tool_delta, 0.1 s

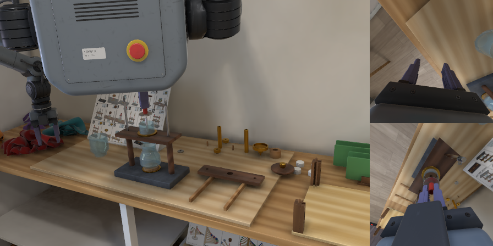R -164 322 1166, 0 100 0, -26 0 96, 15. L -562 467 1251, 0 100 0, 96 0 26, 56. Base. Camera 611, -2 33 95, 100 7 0

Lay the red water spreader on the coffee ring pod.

R500498511500500500486 L500500500500500500500 B500500500
